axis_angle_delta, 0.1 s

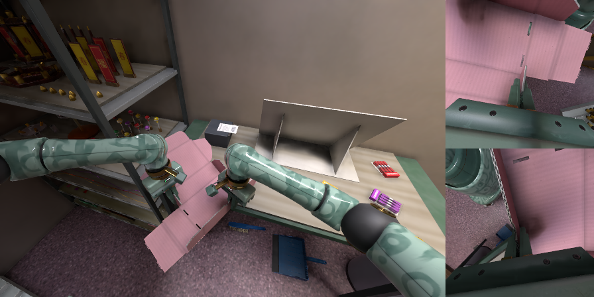R 433 35 31, -9 5 -99, 55 83 0, 3. L 408 226 48, -11 -18 -98, -83 55 0, 2. Base. Head 11 43. Camera 160 16 546, 71 14 -69, 19 -98 0

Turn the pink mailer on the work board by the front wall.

right position: 0.1 0.0 0.0; rotation: 0.62 -0.18 -0.76 0.3; gripper: 0.0
left position: -0.6 -0.9 0.2; rotation: 0.84 -0.53 -0.03 17.6; gripper: 0.0
base: 0.0 0.0 0.0
